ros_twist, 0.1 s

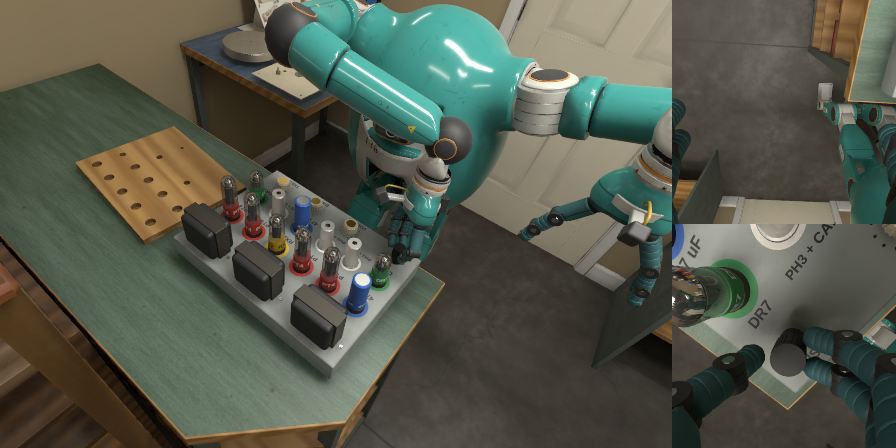R 342 159 95, 16 -1 -99, -75 -65 -12, 26, tips 0 -22 145, 12 21 146, -12 21 146. L 342 401 273, 0 0 -100, 0 -100 0, 126, tips 0 75 145, 12 -74 147, -12 -74 147. Base. Camera 824 298 650, -59 -35 -73, -61 79 11

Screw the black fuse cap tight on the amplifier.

right_twist: {linear: {x: -0.008, y: 0.006, z: 0.000}, angular: {x: -0.26, y: 0.03, z: 1.92}}
right_gripper: {position: 0.026}
right_thumb: {thumb_x: 0.000, thumb_y: 0.000, thumb_z: 0.000}
right_index: {index_x: 0.000, index_y: 0.000, index_z: 0.000}
right_middle: {middle_x: 0.000, middle_y: 0.000, middle_z: 0.000}
left_twist: {linear: {x: 0.000, y: 0.000, z: 0.000}, angular: {x: 0.00, y: 0.00, z: 0.00}}
left_gripper: {position: 0.126}
left_thumb: {thumb_x: 0.000, thumb_y: 0.000, thumb_z: 0.000}
left_index: {index_x: 0.000, index_y: 0.000, index_z: 0.000}
left_middle: {middle_x: 0.000, middle_y: 0.000, middle_z: 0.000}
cmd_vel: {linear: {x: 0.000, y: 0.000}, angular: {z: 0.00}}
